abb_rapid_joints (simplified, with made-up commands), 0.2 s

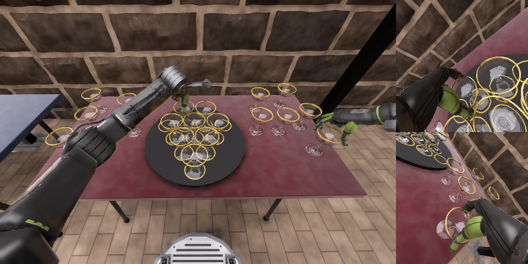R joints 42 69 -28 67 97 -73 -50, 494 -519 92, 0 1 -100, 81 58 0, 88, tips 14 -7 122, 24 96 125, 6 96 125, -10 40 66, -22 39 59. L joints 67 13 -57 74 31 -83 48, 639 58 110, 2 2 -100, -100 -2 -2, 85, tips 15 3 125, 24 -97 126, 6 -96 126, -10 -43 56, -22 -41 51. Torso joints 296. Base. Head 0 48. Camera 101 -3 545, 67 0 -74, 0 -100 0
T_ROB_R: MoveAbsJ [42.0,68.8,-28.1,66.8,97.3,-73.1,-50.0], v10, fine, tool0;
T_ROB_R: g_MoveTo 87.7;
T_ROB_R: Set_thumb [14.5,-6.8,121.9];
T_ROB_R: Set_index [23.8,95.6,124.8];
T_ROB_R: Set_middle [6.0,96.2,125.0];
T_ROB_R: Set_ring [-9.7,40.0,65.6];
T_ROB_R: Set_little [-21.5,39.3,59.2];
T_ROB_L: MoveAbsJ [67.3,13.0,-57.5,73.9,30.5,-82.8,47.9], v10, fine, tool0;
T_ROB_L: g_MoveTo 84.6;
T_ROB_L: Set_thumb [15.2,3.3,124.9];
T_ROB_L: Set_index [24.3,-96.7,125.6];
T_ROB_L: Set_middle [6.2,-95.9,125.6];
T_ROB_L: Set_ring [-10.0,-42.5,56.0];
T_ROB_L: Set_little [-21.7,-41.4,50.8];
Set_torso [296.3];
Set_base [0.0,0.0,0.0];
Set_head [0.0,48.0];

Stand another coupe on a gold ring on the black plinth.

T_ROB_R: MoveAbsJ [42.1,68.7,-28.2,66.8,97.2,-73.1,-50.0], v10, fine, tool0;
T_ROB_R: g_MoveTo 72.1;
T_ROB_R: Set_thumb [15.5,1.7,126.3];
T_ROB_R: Set_index [23.2,95.6,126.4];
T_ROB_R: Set_middle [6.0,96.5,126.0];
T_ROB_R: Set_ring [-9.7,40.0,63.1];
T_ROB_R: Set_little [-21.0,39.3,57.2];
T_ROB_L: MoveAbsJ [67.2,13.1,-57.5,74.0,30.5,-82.7,47.9], v10, fine, tool0;
T_ROB_L: g_MoveTo 96.0;
T_ROB_L: Set_thumb [15.2,11.4,123.4];
T_ROB_L: Set_index [23.3,-102.8,125.1];
T_ROB_L: Set_middle [6.1,-107.3,125.6];
T_ROB_L: Set_ring [-10.0,-40.5,58.5];
T_ROB_L: Set_little [-21.2,-39.4,52.8];
Set_head [-0.1,48.2];
